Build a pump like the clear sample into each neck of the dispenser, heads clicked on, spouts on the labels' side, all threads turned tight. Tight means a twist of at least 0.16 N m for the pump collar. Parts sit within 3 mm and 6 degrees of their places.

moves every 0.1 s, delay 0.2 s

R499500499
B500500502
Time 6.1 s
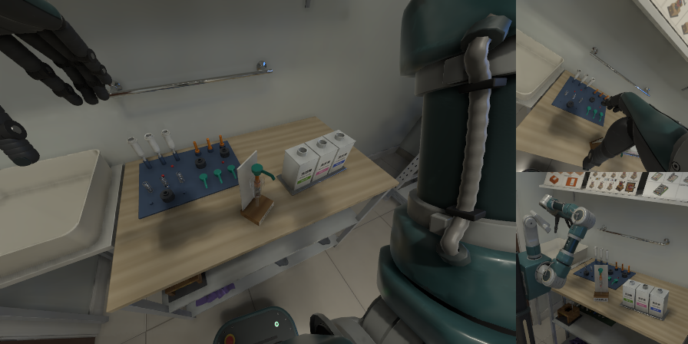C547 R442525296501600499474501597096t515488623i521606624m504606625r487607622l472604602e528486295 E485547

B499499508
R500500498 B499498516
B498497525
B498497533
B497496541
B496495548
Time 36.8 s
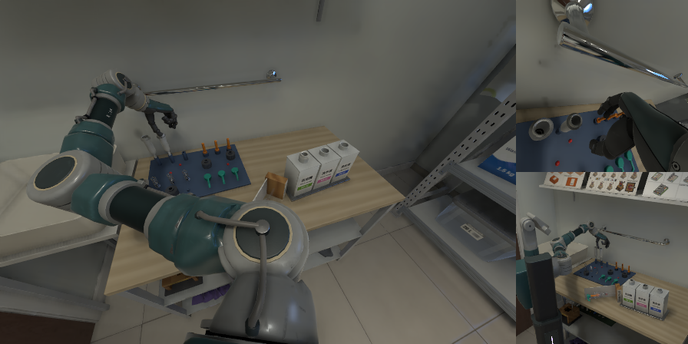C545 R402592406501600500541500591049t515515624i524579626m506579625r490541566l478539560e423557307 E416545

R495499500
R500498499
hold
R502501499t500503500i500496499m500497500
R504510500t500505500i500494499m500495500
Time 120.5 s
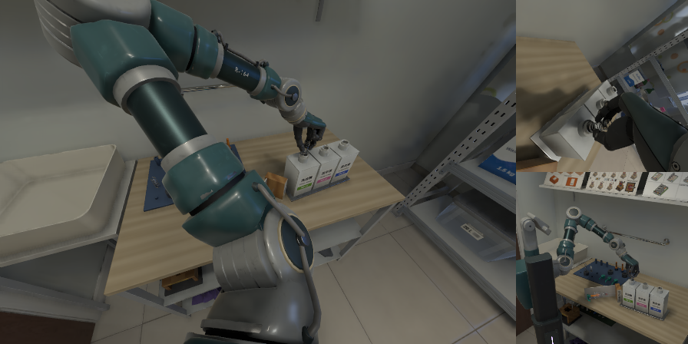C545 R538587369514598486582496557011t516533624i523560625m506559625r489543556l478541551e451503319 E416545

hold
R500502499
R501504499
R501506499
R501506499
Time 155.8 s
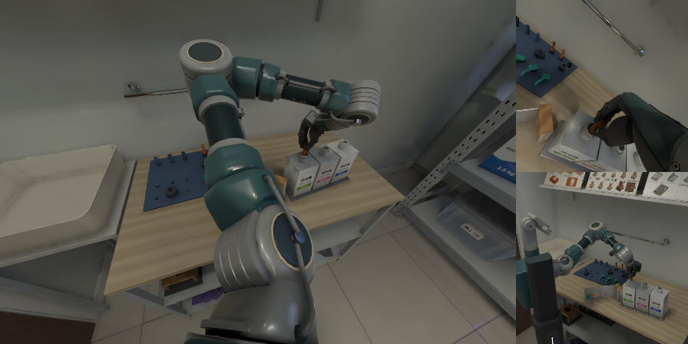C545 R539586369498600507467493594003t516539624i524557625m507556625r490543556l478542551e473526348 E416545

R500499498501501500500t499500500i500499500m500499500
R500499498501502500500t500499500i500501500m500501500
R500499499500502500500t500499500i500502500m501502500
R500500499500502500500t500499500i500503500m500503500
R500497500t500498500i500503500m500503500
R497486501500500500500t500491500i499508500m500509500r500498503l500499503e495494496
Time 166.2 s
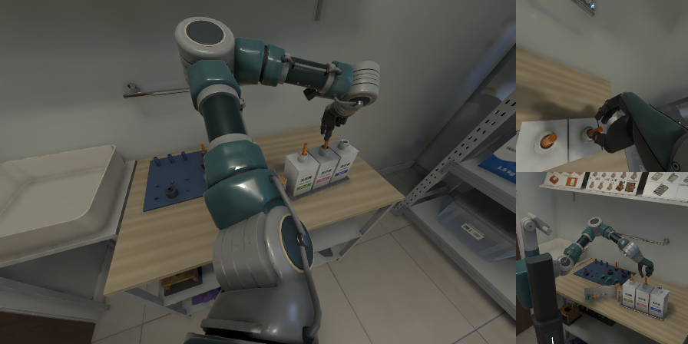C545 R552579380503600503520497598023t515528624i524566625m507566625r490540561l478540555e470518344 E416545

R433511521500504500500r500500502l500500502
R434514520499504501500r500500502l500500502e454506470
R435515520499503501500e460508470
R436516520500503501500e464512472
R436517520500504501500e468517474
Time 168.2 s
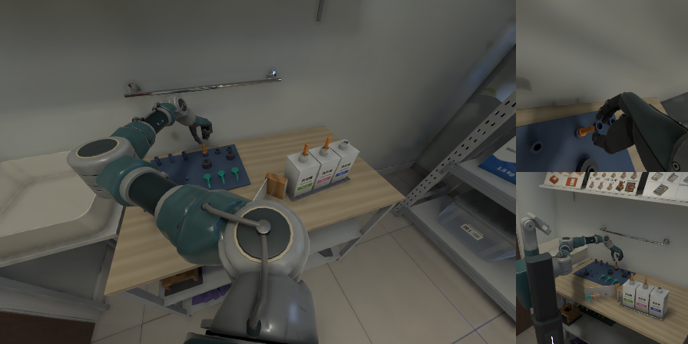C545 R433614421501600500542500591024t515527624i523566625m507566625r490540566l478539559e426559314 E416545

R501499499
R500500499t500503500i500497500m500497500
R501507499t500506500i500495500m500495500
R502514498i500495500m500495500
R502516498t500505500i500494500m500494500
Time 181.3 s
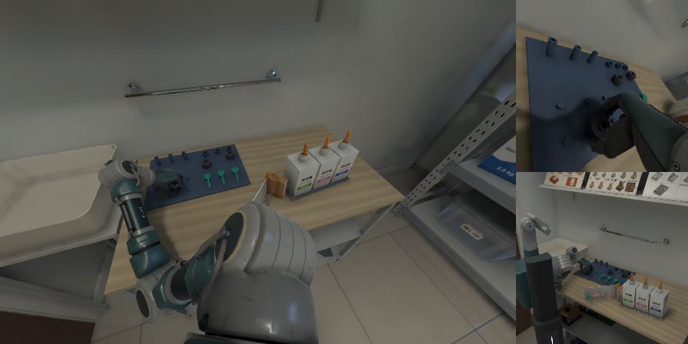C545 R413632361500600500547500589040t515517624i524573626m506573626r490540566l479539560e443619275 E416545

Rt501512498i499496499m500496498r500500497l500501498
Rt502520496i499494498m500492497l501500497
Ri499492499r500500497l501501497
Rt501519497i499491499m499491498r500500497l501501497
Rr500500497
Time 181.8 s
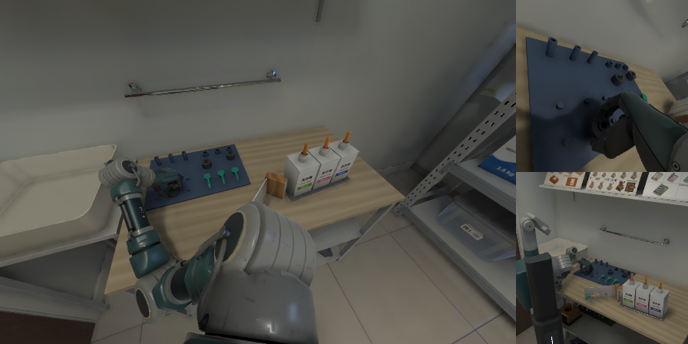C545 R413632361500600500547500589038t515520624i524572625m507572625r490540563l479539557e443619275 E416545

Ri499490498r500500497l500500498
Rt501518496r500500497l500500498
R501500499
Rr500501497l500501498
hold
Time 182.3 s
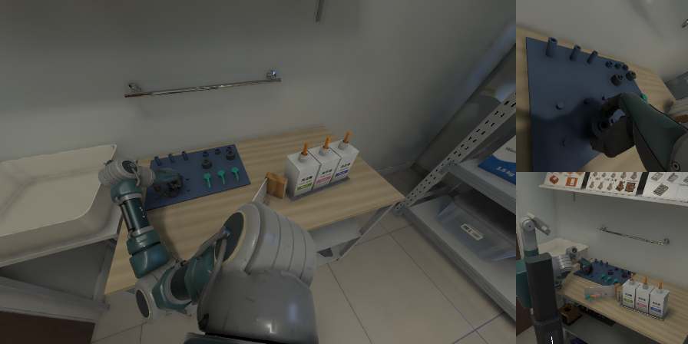C545 R413632361500600500547500589037t515520624i524572626m506572625r490540559l479540553e443619275 E416545

hold
R501498499r500501499l500501499
R501495499e500495501
R501489499e500489501
R501483499r499501499e500483501
R501479498e499479501
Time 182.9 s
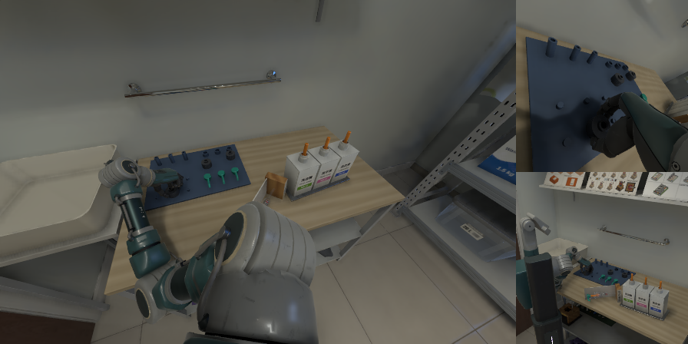C545 R413632361500600500547500589037t515520624i524572626m506572625r490542556l478542551e444619275 E416545

R501474499e498477502
R501473499e498477502
R501475499e499478502
R501478499e500478501
R501478499e500478501
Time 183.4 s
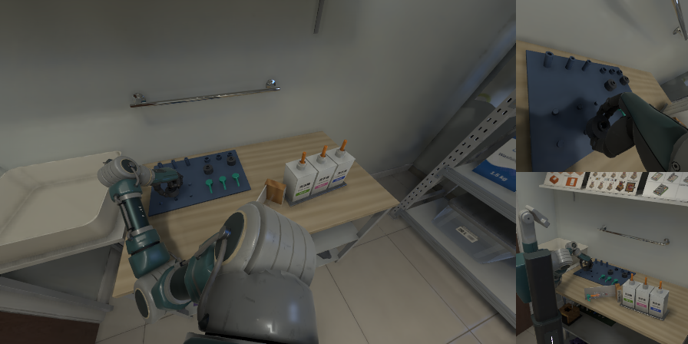C545 R413630360500600500547500589037t515520624i524572626m506572625r490542556l478542551e443617275 E416545

R501478499e499478501
R500479499e499479501
R500480499e500479502
R501478499e500478502
R501477499e500478502
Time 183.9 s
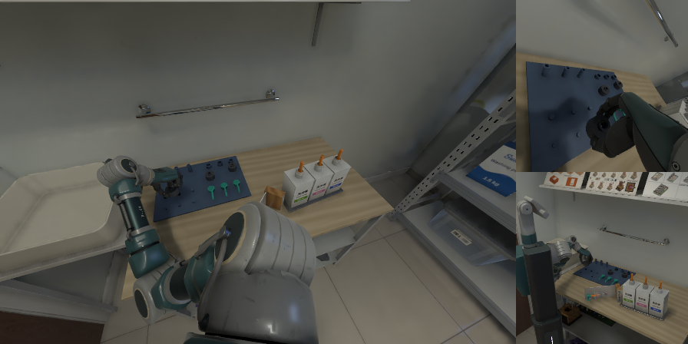C545 R413630360500600500547500589037t515520624i524572626m506572625r490542556l478542551e443617275 E416545

R501476499e499478501
R501479499e499478501
R501479499e500478501
R501478499e500478502
R501477499e500478502
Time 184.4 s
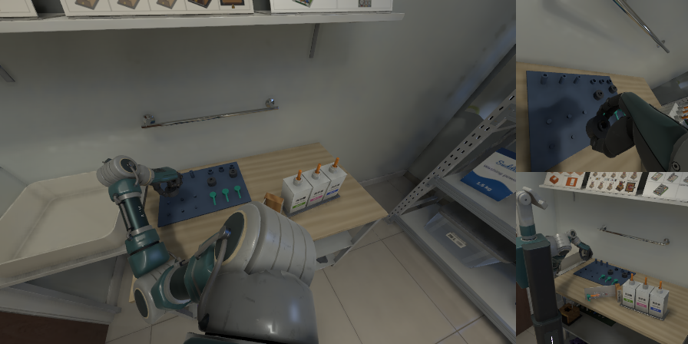C545 R413631360500600500547500588037t515520624i524572626m506572625r490542556l478542551e443617275 E416545

R501478499e500478501
R501477499e499477501
R501477499e499477501
R501478499e500478501
R501483498e502480501
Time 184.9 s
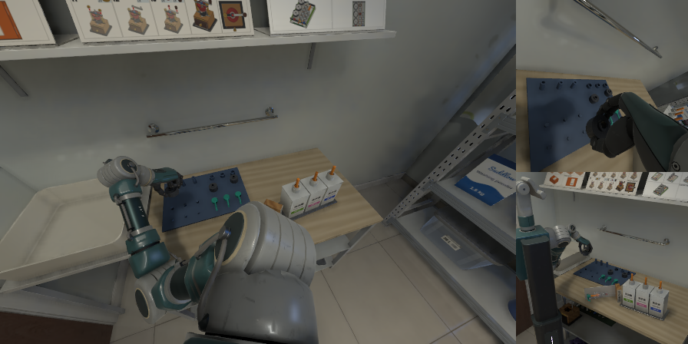C545 R413631360500600500547500589037t515520624i524572626m506572625r490542556l478542551e443617275 E416545

R501488498e502484500
R501493499
hold
hold
hold
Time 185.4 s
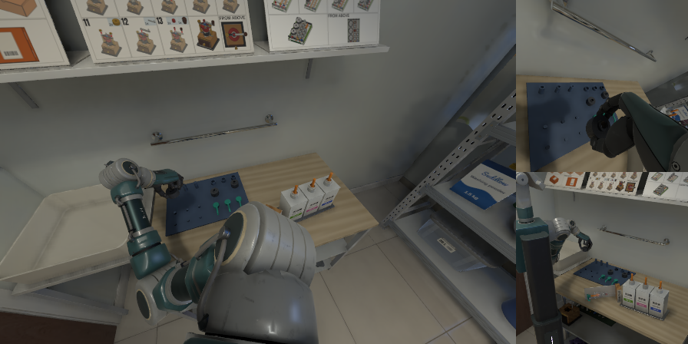C545 R413632360500600500547500589037t515520624i524572626m506572625r490542556l478542551e444619275 E416545

hold
R516495501500496500500e514511509
R533492504500491500500e531523519
R551490508500486501500e542528522
R561490510499482501500e542525517
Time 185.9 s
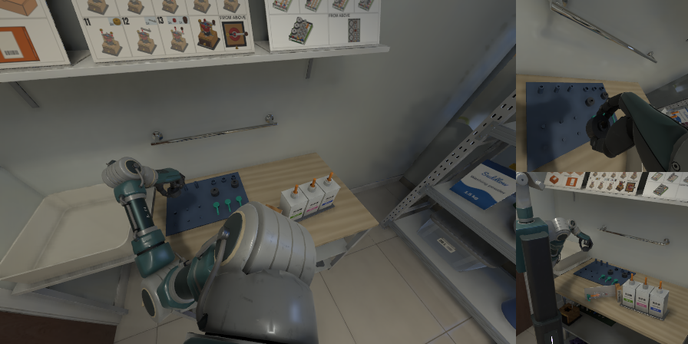C545 R419631361500600500541500591037t515520624i524572626m506572625r490542556l478542551e450624278 E416545

R566490510499480500500e540520514
R568490509500480500500e539517515
R569491510500480500500e540514517
R570492511500480500500e541511520
R570493511500480500500i498490498m501491498r500501500e541508522
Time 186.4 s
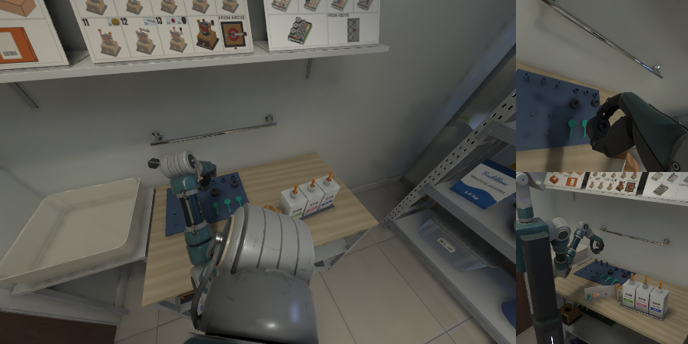C545 R455626367500600500504500600037t515520624i524572626m506572625r490542556l478542551e471634286 E416545

R570493510500480501500e541505523
R569493510500480501500
R569494510500480501500
R570495510500480500500
R570496510500480500500e553493524
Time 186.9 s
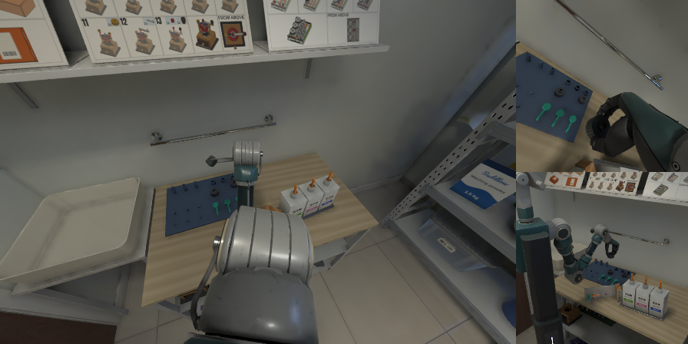C545 R491623373500600500468500595038t515520624i524572626m507572626r490543556l478542551e492636297 E416545

R570497510500479500500e573489516
R570497510500479501500e589482505
R570497509500480501500e593473496
R569498509500480500500e589464491
R569500509501480500500e583455489
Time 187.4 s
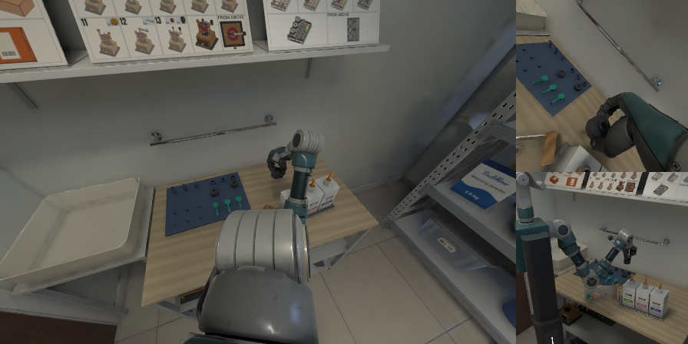C545 R527622379500600499435500576038t515520624i524572626m507572626r490543556l478542551e529629303 E416545

R568501510501480501500e571449492
R568502509501481501500e551451503
R566504510501481500500e531456517
R562509509500481500500
R556511508500482499500
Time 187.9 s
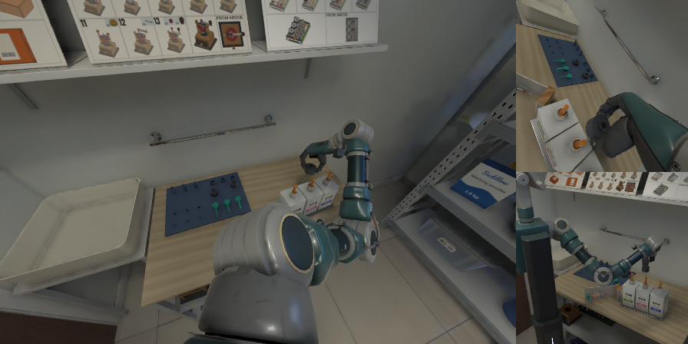C545 R559623384499600500415500552038t515520624i524572626m507572626r490543556l478542551e561605302 E416545

R544512505500486499500
R531511502501489499500
R516508500
R504503499500498499500
hold
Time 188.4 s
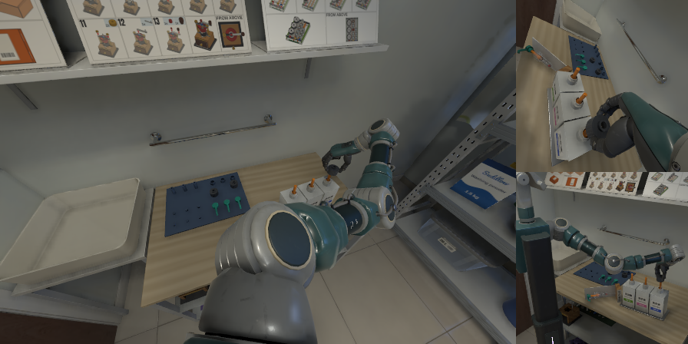C545 R580629387499600500405499531038t515520624i524572626m507572626r490543556l478542551e565589313 E416545

hold
hold
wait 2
R497499499500499500500
hold
hold
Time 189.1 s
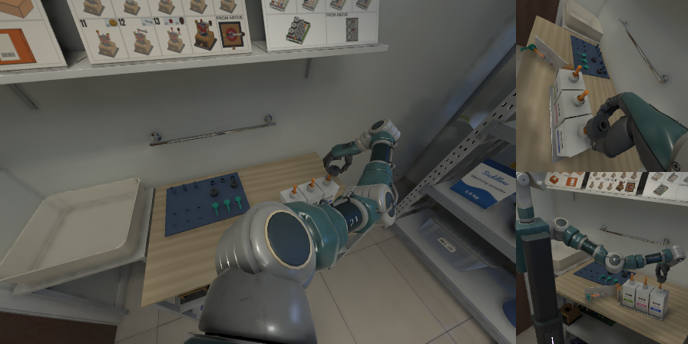C545 R580629388500600500405500531038t515520624i524572626m507572626r490543556l478542551e565589313 E416545

hold
R496509500501500499500
R494518501502500499500
R495520500502500499500
R496516499
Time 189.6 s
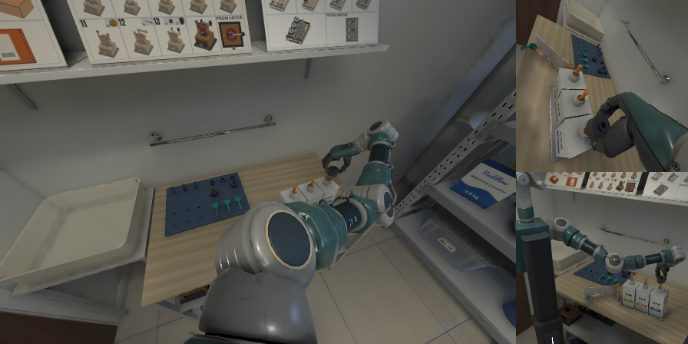C545 R579633388500600501405500530038t515520624i524572626m507572626r490543556l478542551e564591313 E416545

R498515499
R498515499501500500500
R498515499
R498514498
R498513498
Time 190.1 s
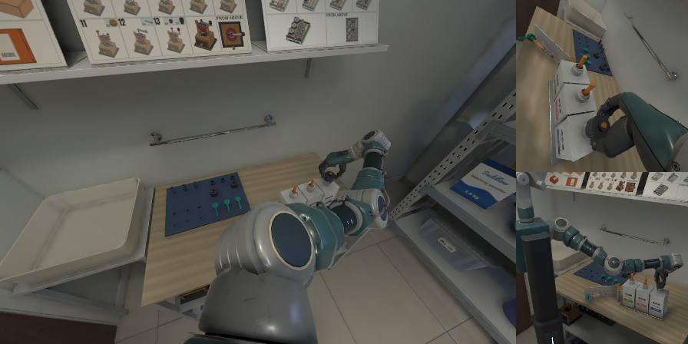C545 R578643389501600502405500530038t515520624i524572626m507572626r490543556l478542551e562594313 E416545

R498511498
R499507499
hold
hold
R499503498499519500500
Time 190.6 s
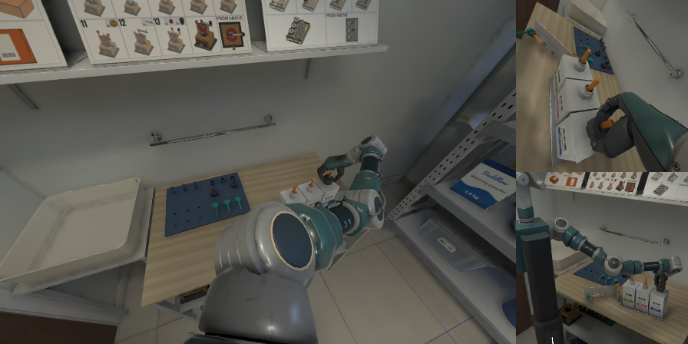C545 R578646389501600503405500530037t514519624i524571625m507572625r490543556l478542551e562595314 E416545

R500503498499538500500
R500502497499547500500e493539461
R500503497499547500500
R500503497499547500500
R500502497500548500500t504518496e482529474
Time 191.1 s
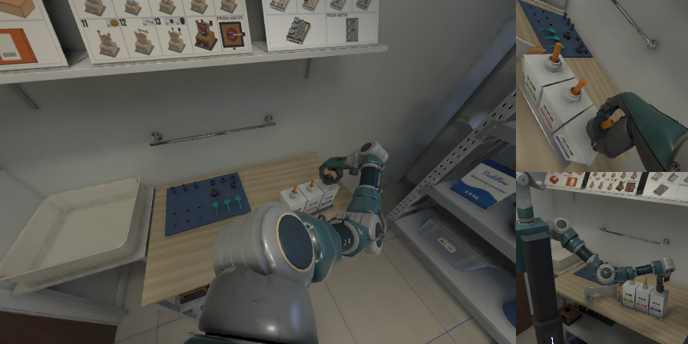C545 R579645389501600501444500583037t513520624i524572626m507572625r490543556l478542551e560608300 E416545

R500502496500548500500
R500502496500548500500
R500502496499548500500e474523496
R499501496500545500500e472520505
R499501496500529500500
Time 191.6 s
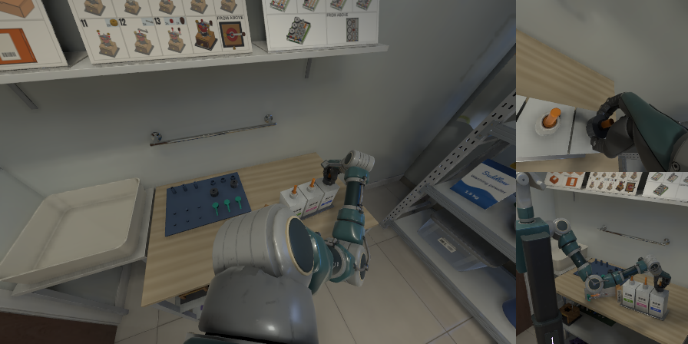C545 R579645389500600501516499599037t515521624i524573626m507573626r490543556l478542551e549621290 E416545

hold
hold
R499501496499501500500
hold
hold
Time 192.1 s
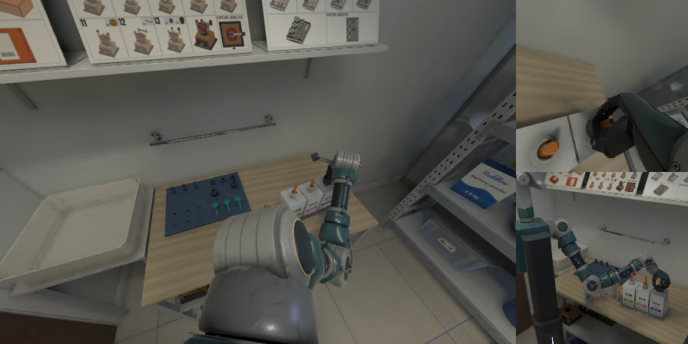C545 R579645388500600501540499592037t516521624i524573626m507573626r490543556l478542551e544625291 E416545

R499502496498523500500
R499502497498546500500i498488497m499489497
R499502497499558500500
R499502497499559499500
R499502497498559499500
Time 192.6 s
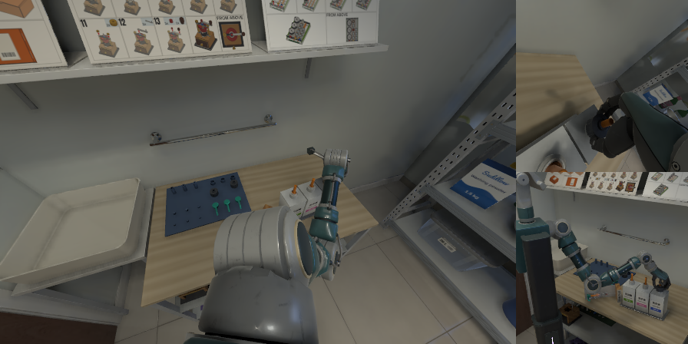C545 R579645389500600501586500552037t517521624i524573625m506573625r490543556l478542551e536627299 E416545

R499502497498559499500t499516497m500490497
R498501497498559500500
R498501497498555500500
R498501497498535499500
R498501497499514499500t499518496i499490498m500492498
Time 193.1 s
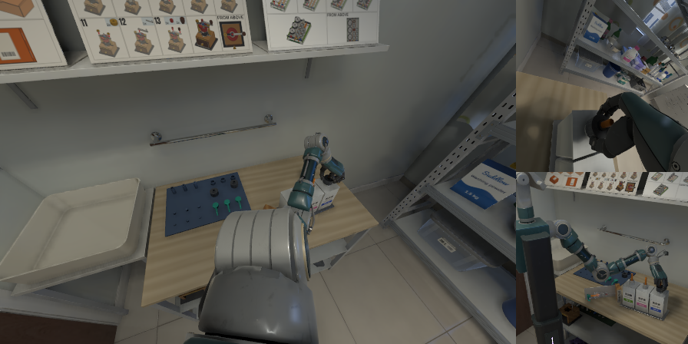C545 R580646388499600500593501463037t517519624i524572625m506572625r490543556l478542551e523619323 E416545

hold
hold
R499499499500500500500
hold
hold
hold
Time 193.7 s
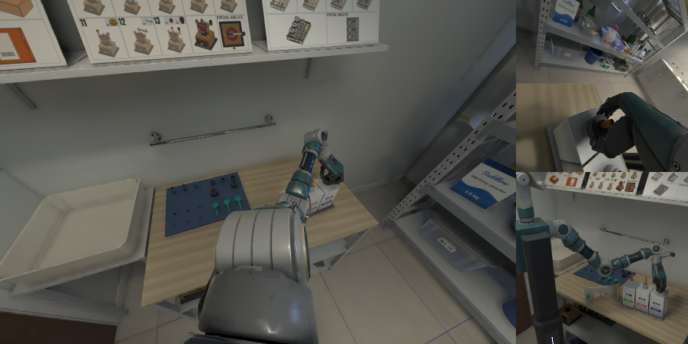C545 R580646389500600499588500453038t516519624i524572625m506572625r490543556l478542551e523617326 E416545

R498500498t499515497i499492498m500493498
R497501497499499500500t500506499i499497499m500497499
Rt500499500i500501500m500501500
R498501497500495500500m500501500
R498501497500477501500t499498500i500501500m500501500
R499501498501458501500t499498500i500502500m500502500
R500500499501447501500t499497500i500503500m500504500
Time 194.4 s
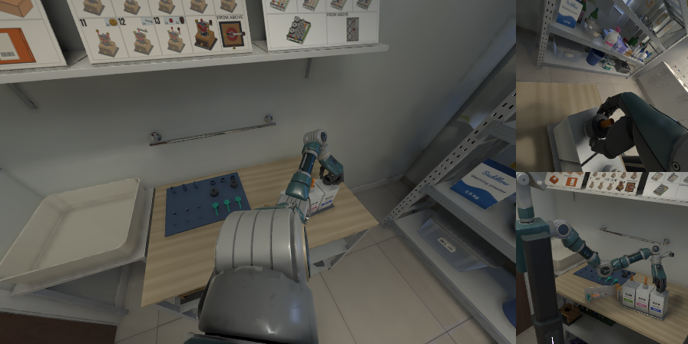C545 R579646388499600499594500465042t516518624i524575625m506574625r490543556l478542551e523620322 E416545

R500499499501443501500t500498500m500503500e521517456
R500499499501442501500
R500499499501442501500m500501500r500500501l500500501
R500499500501442502500m500501500r500499502
R499499500501442502500
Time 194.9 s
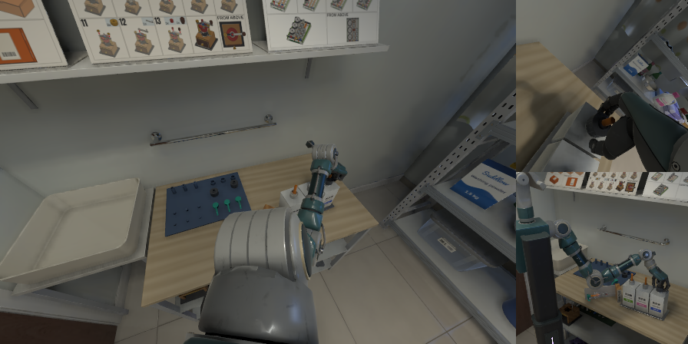C545 R579646388500600498573501568048t516515624i524578625m506578625r490543557l478542552e533628300 E416545

R500498499502442502500l500499501
R500498499502442502500
R500498499501442502500
R499498500501442502500e529468519
R498497500501442503500l501500500
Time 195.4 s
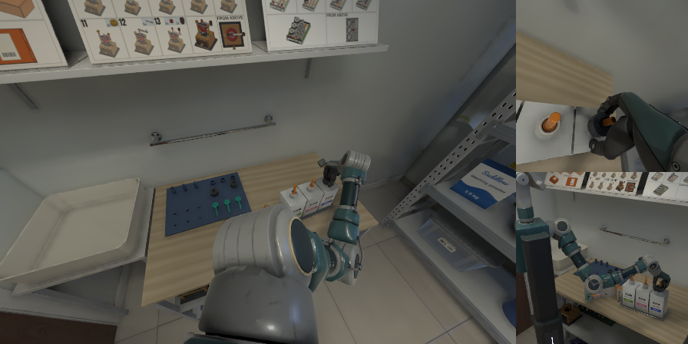C545 R579647388501600498488502599048t516515624i524578625m506579625r490542558l478541553e553618292 E416545

R497497500501443503500
R498497499501444502500r500500502l501500501
R498498499501447502500t499500500
R497498499500464501500l501498503
R497498498500485500500r500500502l501498503
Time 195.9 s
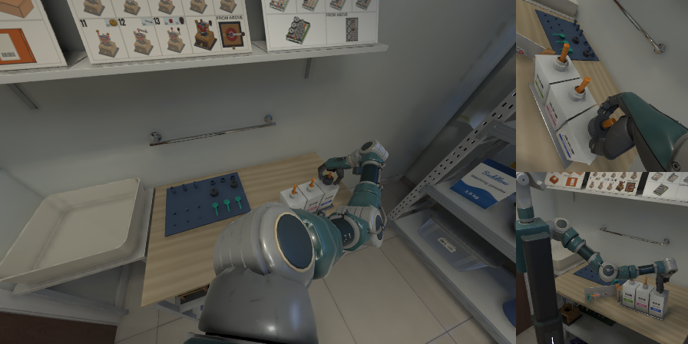C545 R578646388499600499410500543048t516515624i524578625m506578625r490542560l478541554e561597311 E416545

R498498497500497500500i499500500l500499503
R499498497r500500502l500499502
Rr500500502l500500502
Rt500502500i500499500m500498500r500499504l500500502
Rt500505500i500495500m500495500
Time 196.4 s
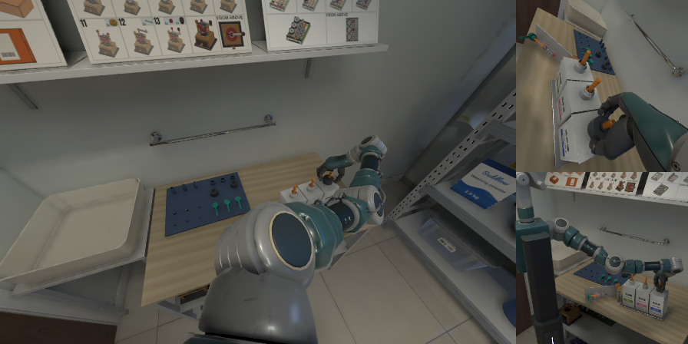C545 R578646388499600499405499530048t515515624i523578625m506578625r490542563l478539558e561593315 E416545

R499499499500501499500m500495500r500499502
R499499499500502499500t500504500i500495500m500495500
R498499498500503500500t500499500i500495500m500499500
R498500499500518500500t500505500i500498500m500497499
R499500499500537499500t501513498i500496499m500494498r500500497l501501498e497533467
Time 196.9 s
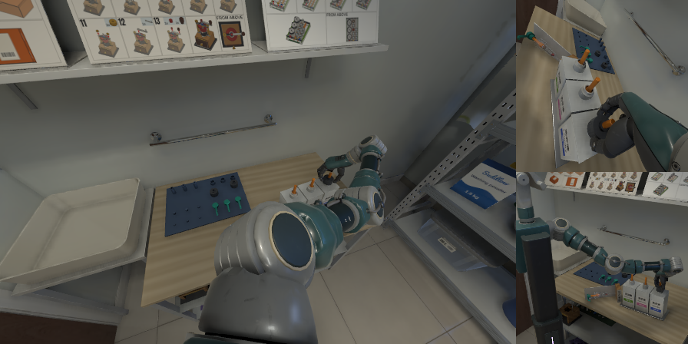C545 R578646388500600499406500533041t515518624i524573625m507574626r490540566l478539559e561594315 E416545

R500500498500551499500t502518497i499494499m499492498
R500500498500556499500t502518496i499492498m499491497r500500497l501501497
R500500499500558499500m499490497r500500497e481538465
R500500499500559498500i499491498l500500498
R500500499500559498500r500500497l500500498e471531485
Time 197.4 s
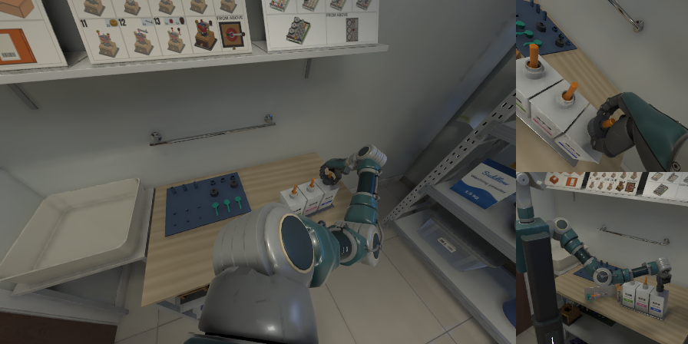C545 R578646389499600499472501596038t515521624i524573625m506574625r490540562l479540556e557613295 E416545

R500500499500558498500l500500498
R500500499500558498500m500490497r500501497l500501498e464522511
R500500499500558498500
R500500498499559499500r500501498l500501498
R500500498499559499500
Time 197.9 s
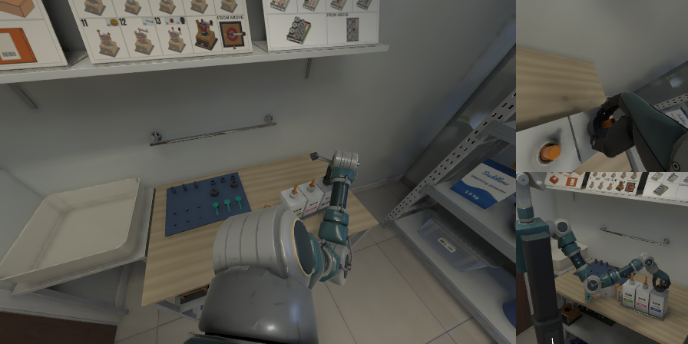C545 R579646389499600500569500573038t516521624i524573625m506574625r490541558l478541553e540626294 E416545

R500500498499558498500
R499499498499558498500r499501499
R499499498498558498500
R499499498498557499500
R498499498499541499500
